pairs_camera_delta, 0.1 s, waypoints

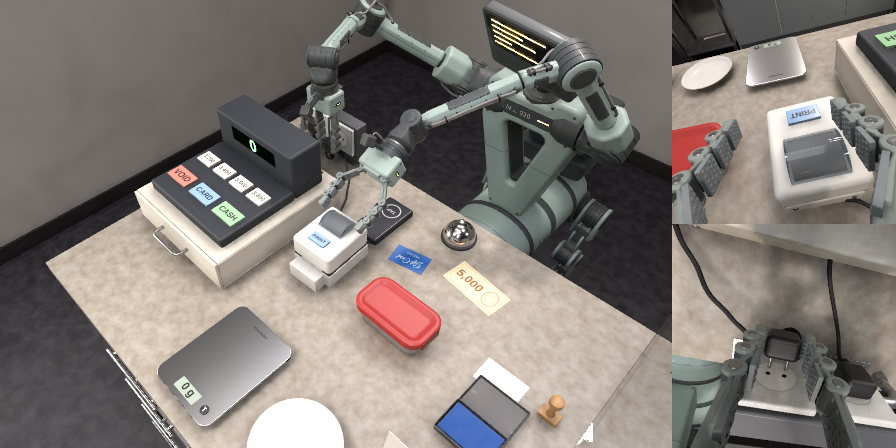R -19 -213 1420, 4 67 74, -70 -51 51, 35. L 12 -20 1145, -63 77 -10, -70 -51 51, 94. Camera 968, -3 -69 -72

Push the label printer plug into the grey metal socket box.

R: position x=+8 y=-9 z=+5 rotation rx=-3.1 ry=-2.1 rz=+2.1 grip=-10 | L: position x=+0 y=+0 z=+0
